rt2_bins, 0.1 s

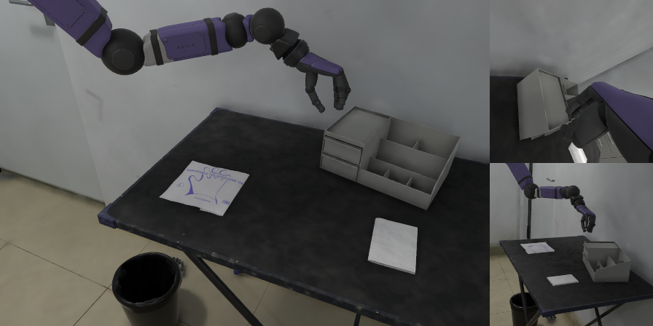R 609 328 936, 29 -16 -94, 86 48 18, 22, tips 15 29 122, 21 66 123, 4 66 123, -13 66 120, -27 68 108. Base. Camera 766 -516 1352, -34 75 -57, 91 41 0

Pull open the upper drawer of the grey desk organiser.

0 128 128 122 128 128 128 195 128 128 128 128 128 128 128 128 128 128 128 128 128 128 128 128 128 128
